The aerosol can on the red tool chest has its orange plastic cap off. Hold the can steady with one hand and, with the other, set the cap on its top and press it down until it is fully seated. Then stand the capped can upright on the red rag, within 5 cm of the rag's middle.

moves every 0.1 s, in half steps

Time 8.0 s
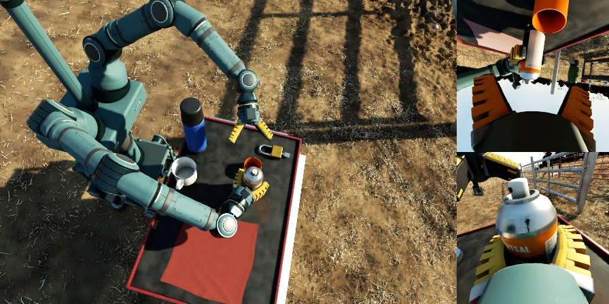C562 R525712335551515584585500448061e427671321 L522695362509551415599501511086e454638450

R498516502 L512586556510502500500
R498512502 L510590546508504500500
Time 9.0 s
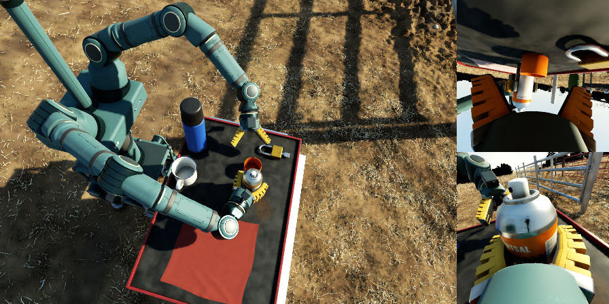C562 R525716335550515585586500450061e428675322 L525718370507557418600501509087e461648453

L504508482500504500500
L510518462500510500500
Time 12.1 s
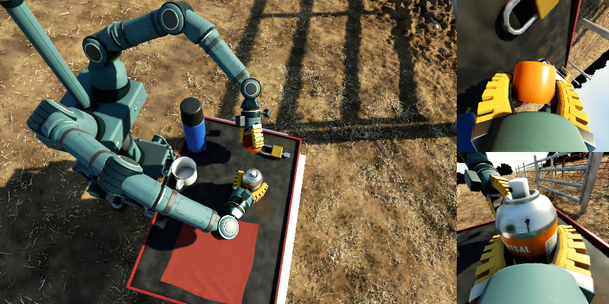C562 R525716335550515585586500450061e428675322 L524713371505568427541432439057e460647453

L486496534512546448500
L486498534512546450500
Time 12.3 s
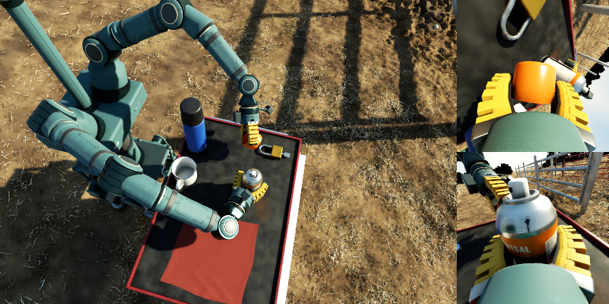C562 R525716335550515585586500450061e428675322 L523713375506570429518429432058e459645456

L486502532514546450500
L486506532514546452500
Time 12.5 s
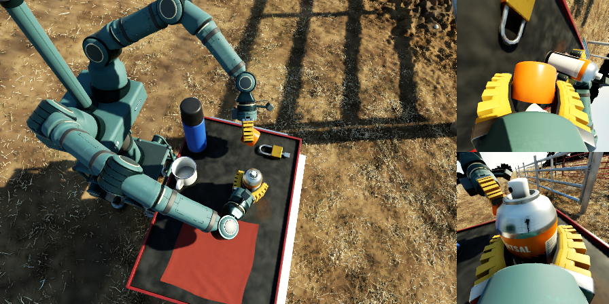C562 R525716335550515585586500450061e428675322 L521713378507572431493431428058e459643460

L486510530514548452500
L486516530514550452500
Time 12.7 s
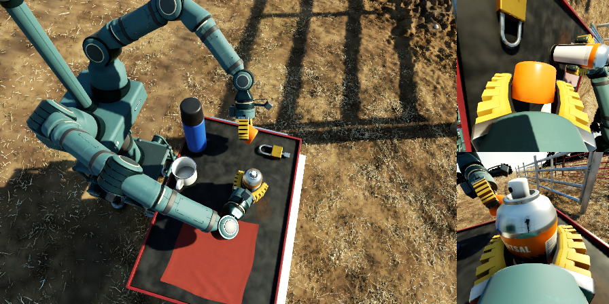C562 R525716335550515585586500450061e428675322 L520714381508574433469438428058e458642462

L488522528514550454500
L490526524516550456500
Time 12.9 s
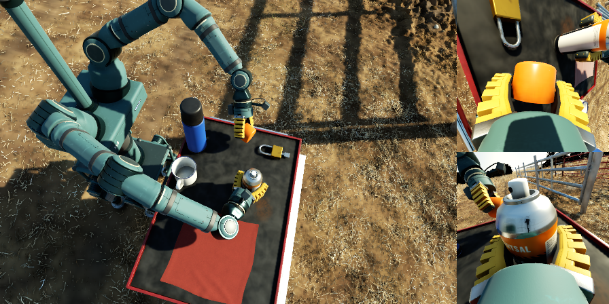C562 R525716335550515585586500450061e428675322 L519716384508576435447448433058e458642465

L492532520516550456500
L494536516516550456500
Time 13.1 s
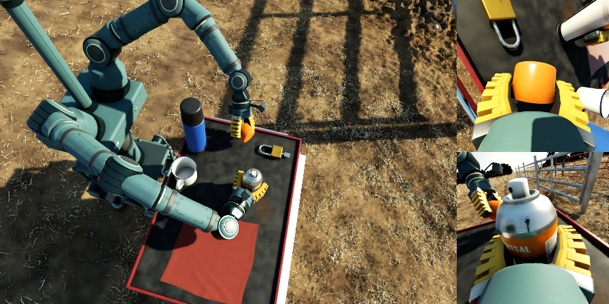C562 R525716335550515585586500450061e428675322 L518720386509578438429462441058e458642467

L496536510514552456500
L498534506516554458500
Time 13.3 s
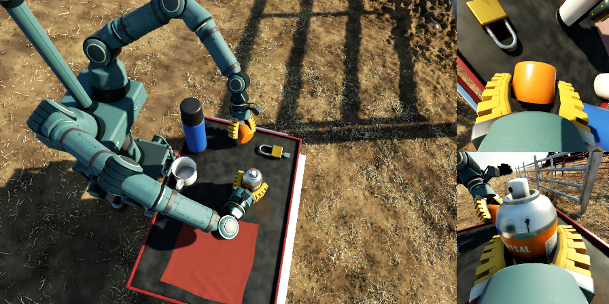C562 R525716335550515585586500450061e428675322 L518724387510579440414477455058e459644468

L500528504516552460500
L500524504516550462500
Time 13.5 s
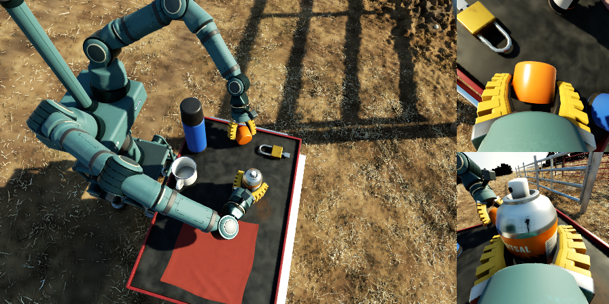C562 R525716335550515585586500450061e428675322 L518726387511581443405492471058e460646468

L500518504510532476500
L500512502504514490527
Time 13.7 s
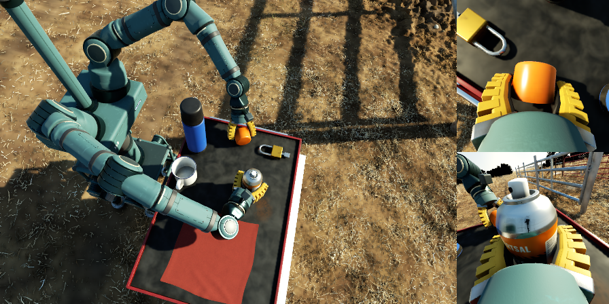C562 R525716335550515585586500450061e428675322 L518728388511582444402500480058e461647468

L500506500
hold
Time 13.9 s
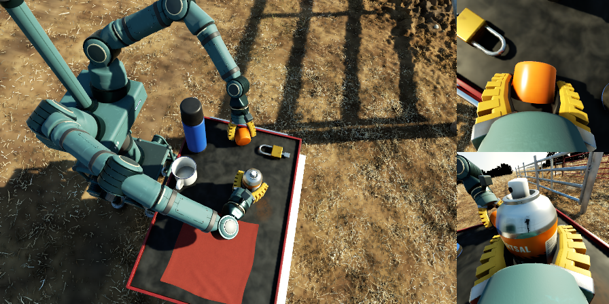C562 R525716335550515585586500450061e428675322 L518729388511582444402500481058e461647468

hold
hold
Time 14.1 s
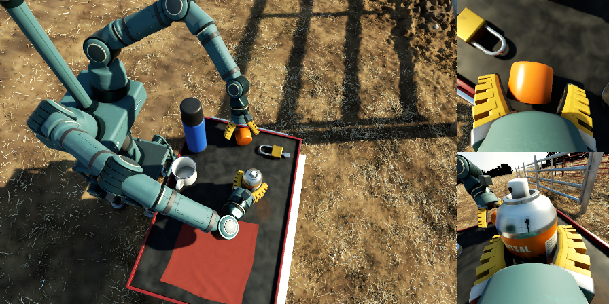C562 R525716335550515585586500450061e428675322 L518729388511582444402500481086e461647468

hold
L500500498502500500500
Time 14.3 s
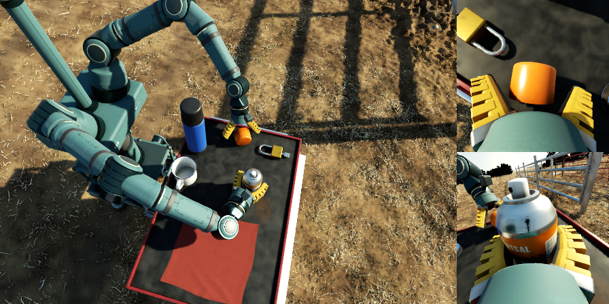C562 R525716335550515585586500450061e428675322 L518729388511582444402500481087e461647468

L500498496520500504500
L502494492538500508500
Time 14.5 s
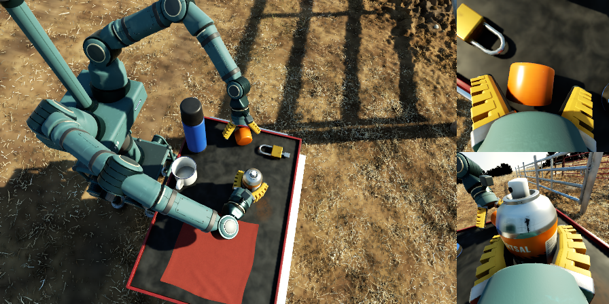C562 R525716335550515585586500450061e428675322 L518728387509587451402500481087e461646465

L502492488550500510500
L502494488552498510500
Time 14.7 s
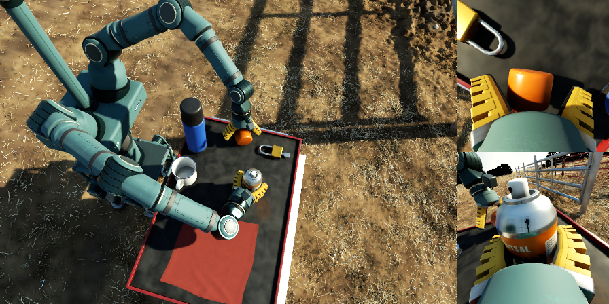C562 R525716335550515585586500450061e428675322 L518728386506594468402500481087e459644455

L504498490552498510500
L504500488554500510500
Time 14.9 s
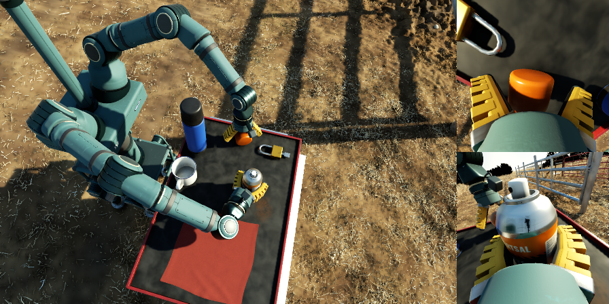C562 R525716335550515585586500449061e428675322 L518728385502599490402500481087e457647440

L502504488554500512500
L502506490550500510500
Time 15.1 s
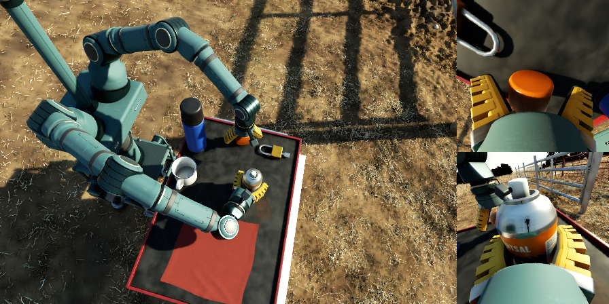C562 R525716335550515585586500449061e428675322 L518728384499600504402500481087e457650435

L502504494532500506500
L500502498
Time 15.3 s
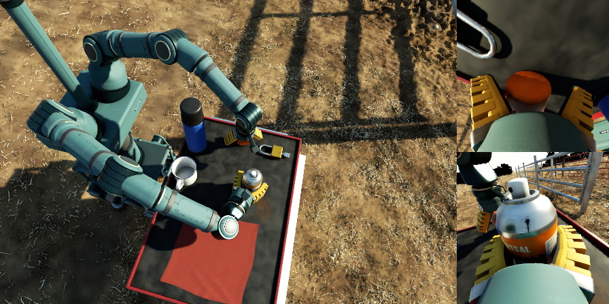C562 R525716335550515585586500450061e428675322 L519728383497599513402500481087e457656428

hold
L500502502502500500500
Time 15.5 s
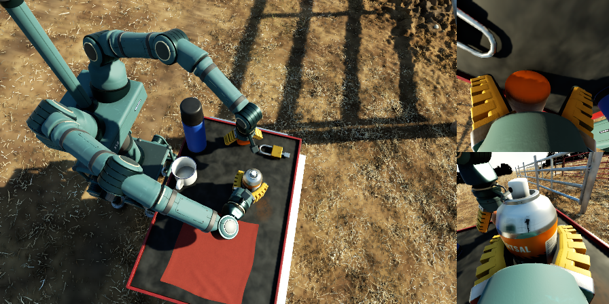C562 R525716335550515585586500450061e428675322 L518728383497599513402500481087e457656428

hold
L500500498500500500500
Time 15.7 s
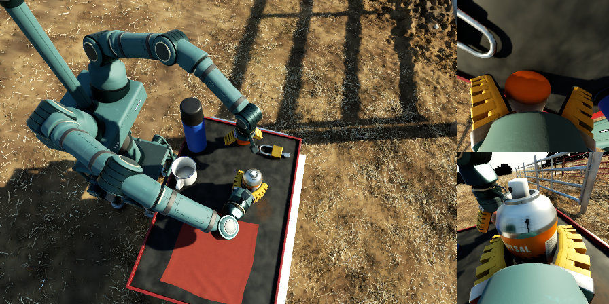C562 R525716335550515585586500450061e428675322 L518728383497599514402500481087e457656428

L500500500
hold
L500500500500500500469
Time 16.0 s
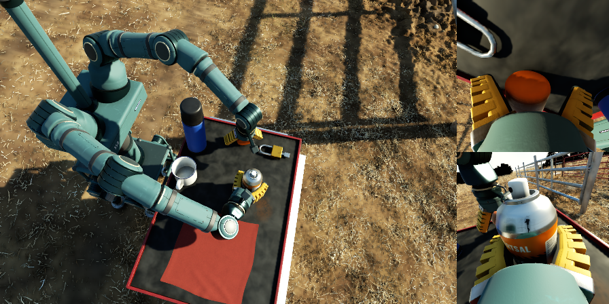C562 R525716335550515585586500450061e428675322 L518728383497599514402500481087e457656428

hold
hold
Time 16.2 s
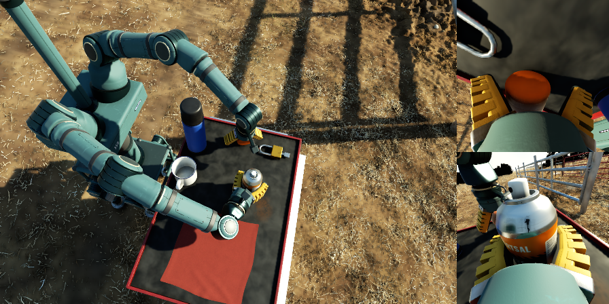C562 R525716335550515585586500450061e428675322 L518728383498599514402500481086e457656428

hold
hold
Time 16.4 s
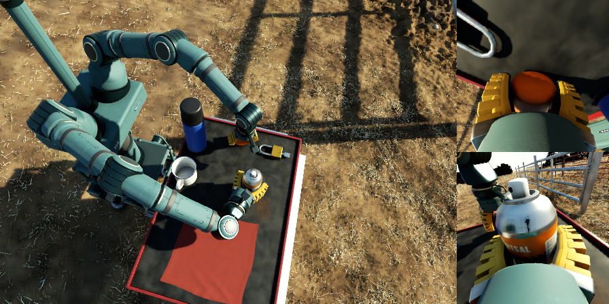C562 R525716335550515585586500450061e428675322 L518728383497599514402500481062e457656428

hold
hold
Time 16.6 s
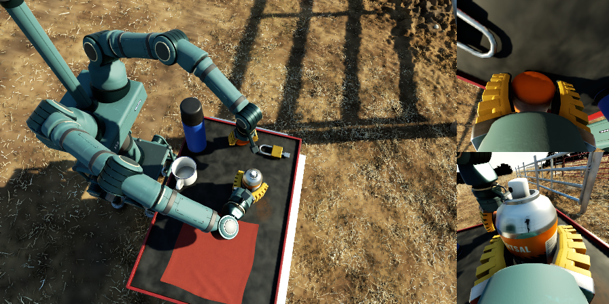C562 R525716335550515585586500450061e428675322 L518728383498599514402500481060e457656428

L500502500500500500492
hold
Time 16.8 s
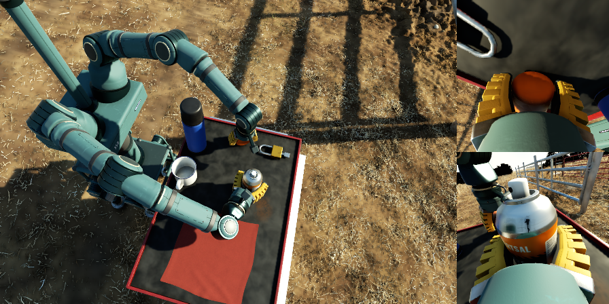C562 R525716335550515585586500450061e428675322 L518728383498599514402500481059e457656428

hold
L500484500
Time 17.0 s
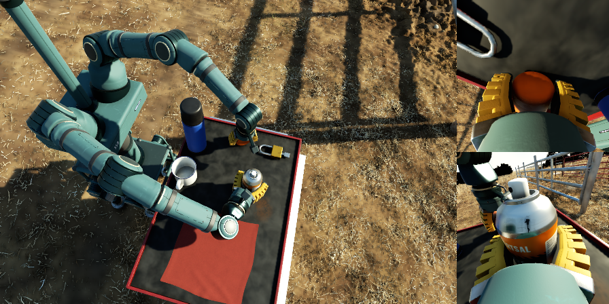C562 R525716335550515585586500450061e428675322 L518728383497599514402500481058e457656428

L500456498
L502432492488500498505
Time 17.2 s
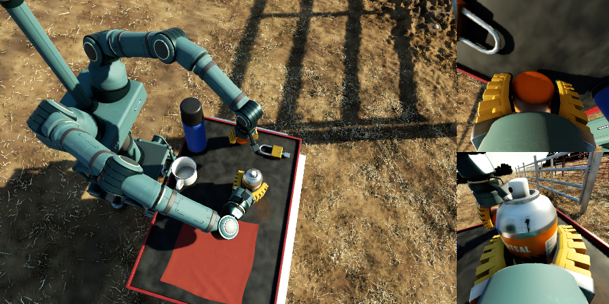C562 R525716335550515585586500450061e428675322 L518723383498599513402500481058e456654428

L502426484470502496500
L502428480456504494500
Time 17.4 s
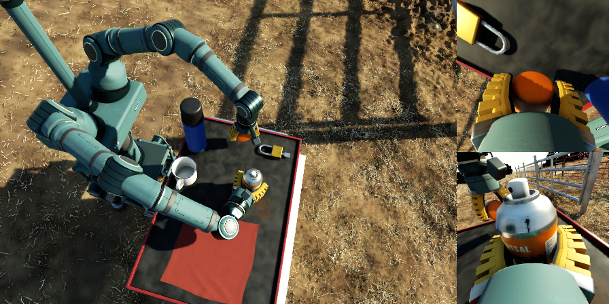C562 R525716335550515585586500450061e428675322 L519715381499600501402500482058e455649432

L504432474452504494500
L504436470452502494500
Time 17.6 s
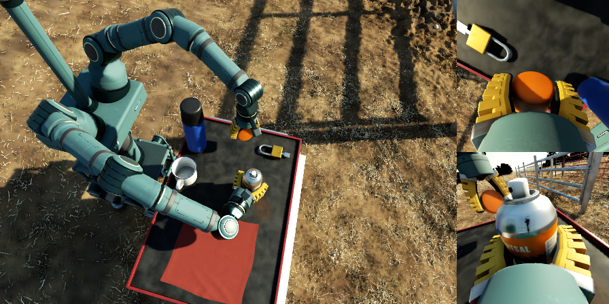C562 R525716335550515585586500450061e428675322 L519708378501599484401499483058e455644438

L504436466452502494500
L504436466452504494500
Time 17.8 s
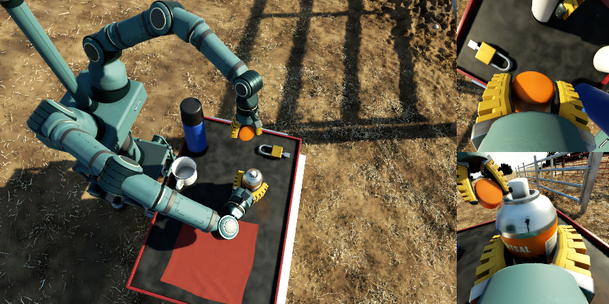C562 R525716335550515585586500450061e428675322 L519701375503594467401498484059e454641443

L506434466452504494500
L504438466452504494500
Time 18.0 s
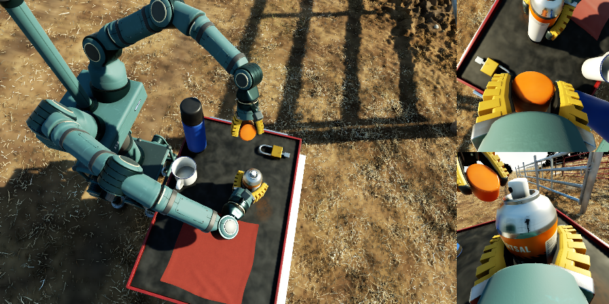C562 R525716335550515585586500450061e428675322 L520695371504588452401497486059e455639448

L504438464452504494500
L504440460452504494500
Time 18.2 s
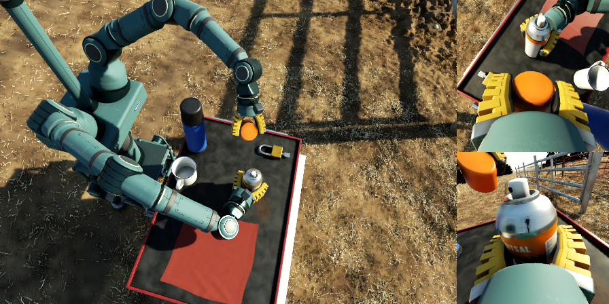C562 R525716335550515585586500450061e428675322 L520688368505578438401497488059e455639453

L506444456452504494500
L506450448450504494500
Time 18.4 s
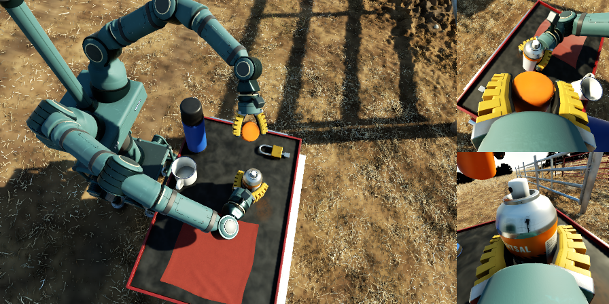C562 R525716335550515585586500450061e428675322 L520683363506567426401497490059e456640456

L506458442450502494500
L508468436452502494500
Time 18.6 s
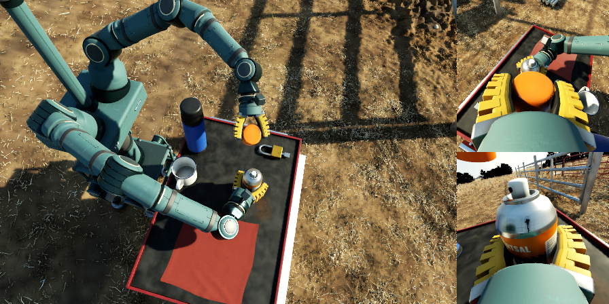C562 R525716335550515585586500450061e428675322 L521678356506552415400498491059e459644458

L508478432452504492500
L508490430452504492500
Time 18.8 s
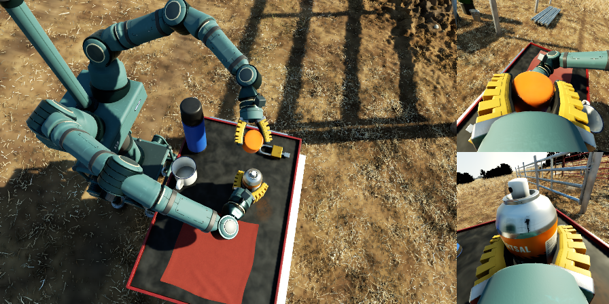C562 R525716335550515585586500449061e428675322 L522676349506538407400499493059e462650458

L508498428450504494500
L508514428460502496500
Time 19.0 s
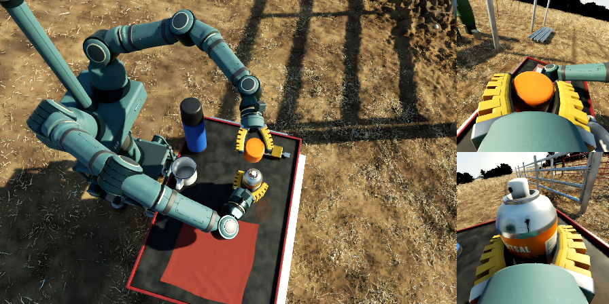C562 R525716335550515585586500449061e428675322 L523676342505521402400499494059e466660456

L510536432476500498500
L506550442490500498500
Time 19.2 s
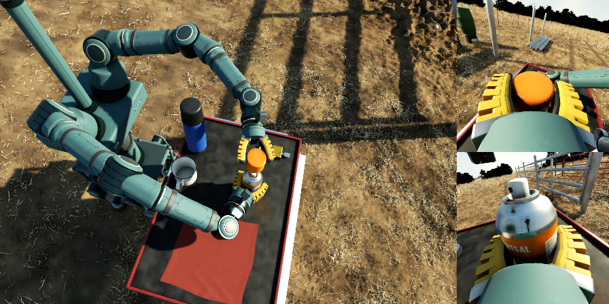C562 R525716335550515585586500450061e428675322 L523680335505515401400499495059e468669451

L504556468
L500554488
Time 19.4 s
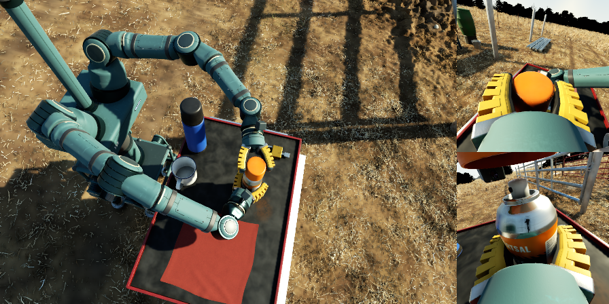C562 R525716335550515585586500450061e428675322 L524686333506514401400500494059e468674447

L500550500
L498536498
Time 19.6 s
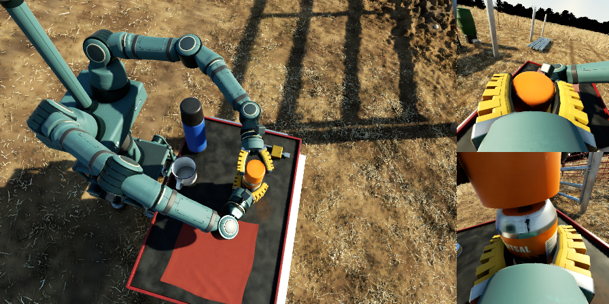C562 R525716335550515585586500450061e428675322 L524691333506514401400500494060e469677447

hold
L500504500
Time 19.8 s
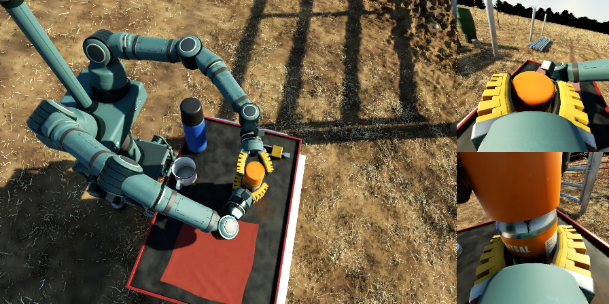C562 R525716335550515585586500450061e428675322 L524692332506514401400500494060e469679447

hold
hold
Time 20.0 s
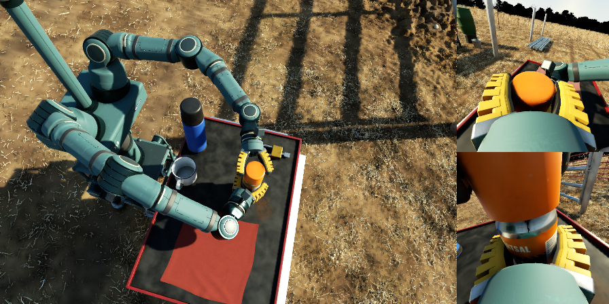C562 R525716335550515585586500450061e428675322 L524692333506514401400500494061e469679447

L502504502500500500490
L502508504
